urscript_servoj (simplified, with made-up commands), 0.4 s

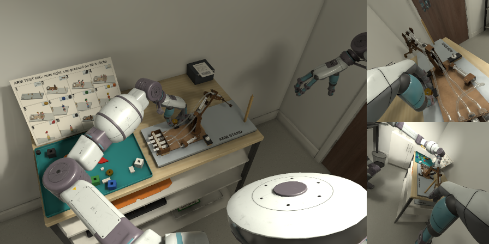R joints -22 127 52 65 149 -82 -83, 805 -449 223, 0 1 -100, 9 100 1, 119, tips 21 -14 152, 30 130 154, 6 130 155. L joints 111 46 -70 90 95 -66 -25, 821 160 60, -1 1 -100, -43 91 1, 22, tips 25 -34 153, 33 -76 153, 9 -78 154. Torso joints 291. Base. Camera -37 240 1015, 66 -9 -75, -10 -99 4
right: servoj([-0.3908, 2.2181, 0.9136, 1.1318, 2.5947, -1.4355, -1.4449])
right: rq_move(0)
right: set_thumb([0.021, -0.014, 0.152])
right: set_index([0.030, 0.130, 0.154])
right: set_middle([0.006, 0.130, 0.155])
left: servoj([1.9341, 0.8082, -1.2199, 1.5785, 1.6542, -1.1527, -0.4411])
left: rq_move(207)
left: set_thumb([0.025, -0.034, 0.153])
left: set_index([0.033, -0.076, 0.153])
left: set_middle([0.009, -0.078, 0.154])
set_torso([0.291])
set_base([0.000, 0.000, 0.0000])

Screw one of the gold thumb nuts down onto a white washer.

right: servoj([-0.3912, 2.2183, 0.9131, 1.1324, 2.5940, -1.4345, -1.4449])
left: servoj([1.9645, 0.8655, -1.2981, 1.7783, 1.2111, -1.0884, 0.3928])
left: rq_move(206)
left: set_thumb([0.026, -0.035, 0.153])
left: set_index([0.032, -0.077, 0.153])
left: set_middle([0.009, -0.080, 0.154])
set_base([0.000, 0.000, 0.0004])
